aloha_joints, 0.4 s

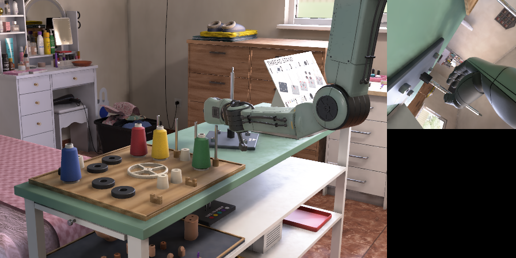R joints 18 -2 83 -98 -25 11, 579 -317 112, 17 -98 -6, 98 17 -5, 27, tips 20 33 148, 31 79 150, 9 80 149, -13 49 78. Torso joints 752. Base. Camera -245 1083 464, 55 -80 -25, -82 -57 1
[0.322, -0.027, 1.448, -1.715, -0.434, 0.189, 0.23, 0.020, 0.033, 0.148, 0.031, 0.079, 0.150, 0.009, 0.080, 0.149, -0.013, 0.049, 0.078, 0.752, 0.000, 0.000, 0.000]

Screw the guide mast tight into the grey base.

[0.295, -0.042, 1.477, -1.680, -0.460, 0.152, 0.24, 0.020, 0.033, 0.148, 0.031, 0.079, 0.150, 0.009, 0.080, 0.149, -0.013, 0.049, 0.080, 0.752, 0.000, 0.000, 0.000]
